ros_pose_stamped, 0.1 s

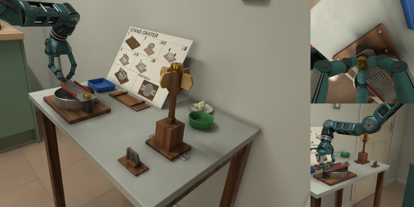R 406 318 93, 7 -8 -99, 77 -63 11, 19, tips 0 -19 152, 16 9 152, -14 8 152. Base. Camera 457 -630 411, 31 85 -42, 95 -32 7
pose: {position: {x: 0.4057, y: 0.3181, z: 0.0934}, orientation: {x: 0.903, y: 0.427, z: 0.017, w: 0.052}}
gripper: {position: 0.0193}
thumb: {thumb_x: 0.0000, thumb_y: -0.0185, thumb_z: 0.1517}
index: {index_x: 0.0162, index_y: 0.0094, index_z: 0.1521}
middle: {middle_x: -0.0145, middle_y: 0.0083, middle_z: 0.1519}
base: {forward: 0.0000, left: 0.0000, turn_left: 0.000}

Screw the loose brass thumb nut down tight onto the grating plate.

pose: {position: {x: 0.4076, y: 0.3181, z: 0.0943}, orientation: {x: 0.980, y: 0.191, z: 0.012, w: 0.052}}
gripper: {position: 0.0006}
thumb: {thumb_x: 0.0000, thumb_y: 0.0033, thumb_z: 0.1395}
index: {index_x: -0.0124, index_y: -0.0074, index_z: 0.1322}
middle: {middle_x: 0.0131, middle_y: -0.0068, middle_z: 0.1322}
base: {forward: 0.0002, left: 0.0000, turn_left: 0.000}
